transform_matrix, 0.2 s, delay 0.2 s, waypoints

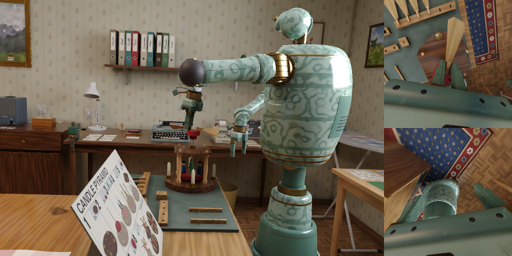R 370 -173 85, 0 1 -100, 0 -100 -1, 110. L 379 273 276, 16 3 -99, 21 -98 0, 14. Base. Camera -486 1351 483, 61 -78 -15, -78 -62 5
right matrix: 1.000 -0.003 0.004 0.370 -0.004 -1.000 0.006 -0.173 0.004 -0.006 -1.000 0.085; gripper: 0.110
left matrix: 0.965 0.212 0.156 0.379 0.210 -0.977 0.033 0.273 0.160 0.001 -0.987 0.276; gripper: 0.014
base: 0.000 0.000 0.000

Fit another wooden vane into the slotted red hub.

right matrix: 1.000 -0.003 0.002 0.370 -0.003 -1.000 0.005 -0.173 0.002 -0.005 -1.000 0.085
left matrix: 0.963 0.212 0.163 0.381 0.209 -0.977 0.036 0.276 0.167 0.000 -0.986 0.292; gripper: 0.013
